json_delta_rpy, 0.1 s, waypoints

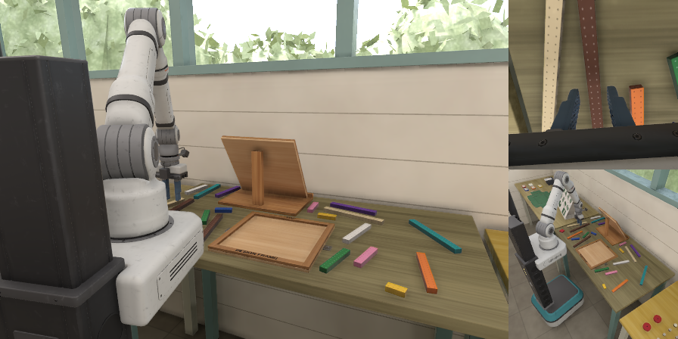R 523 150 61, 0 0 -100, -14 -99 0, 35. Base. Camera -539 -412 440, 94 23 -24, 23 -97 -2

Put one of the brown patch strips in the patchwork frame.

{"arm": {"position": {"x": 0.2, "y": -0.5, "z": -38.3}, "rotation": {"roll": -0.3, "pitch": -0.2, "yaw": 0.7}}, "base": {"forward": 0.1, "left": 0.0, "turn_left": 0.0}}
